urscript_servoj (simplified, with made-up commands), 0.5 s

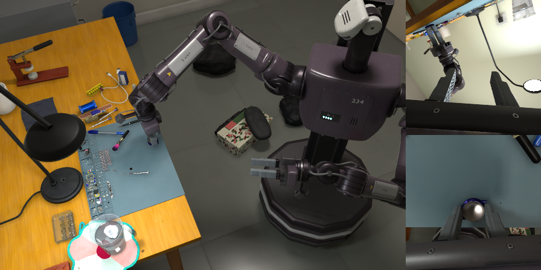R joints -5 132 -20 83 -69 44 -49, 364 -615 22, 0 0 -100, -71 -71 0, 33. L joints 41 7 -42 108 -40 -15 28, 446 -224 121, 20 -98 1, 88 19 43, 52. Torso joints 404. Camera 1102 -105 1065, -59 -25 -77, -33 94 -5
right: servoj([-0.0921, 2.2953, -0.3532, 1.4423, -1.2008, 0.7725, -0.8622])
right: rq_move(178)
left: servoj([0.7148, 0.1215, -0.7330, 1.8924, -0.7049, -0.2541, 0.4818])
left: rq_move(134)
set_torso([0.404])

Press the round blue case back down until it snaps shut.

right: servoj([-0.0929, 2.2929, -0.3538, 1.4429, -1.1990, 0.7709, -0.8612])
right: rq_move(168)
left: servoj([0.7155, 0.1208, -0.7330, 1.8915, -0.7051, -0.2542, 0.4820])
